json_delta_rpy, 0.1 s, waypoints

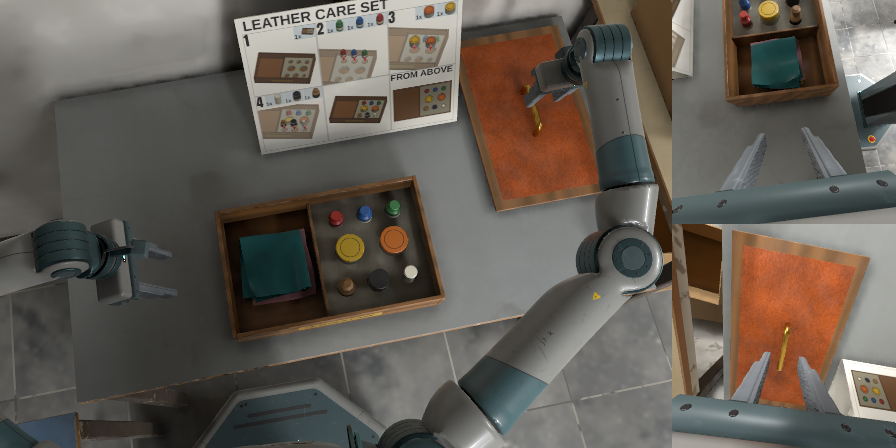R 690 -643 109, 19 1 -98, -5 100 0, 46. L 450 123 123, 2 -34 -94, -100 -5 0, 60. Base. Camera 145 -124 1264, 29 -6 -95, -17 -99 1

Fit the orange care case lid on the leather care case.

{"right": {"position": {"x": 3.8, "y": -3.7, "z": -3.4}, "rotation": {"roll": -0.2, "pitch": -0.7, "yaw": -1.2}}, "left": {"position": {"x": 0.0, "y": 1.4, "z": -0.9}, "rotation": {"roll": 0.1, "pitch": 0.1, "yaw": -0.7}}, "base": {"forward": -0.3, "left": -0.4, "turn_left": 0.0}}
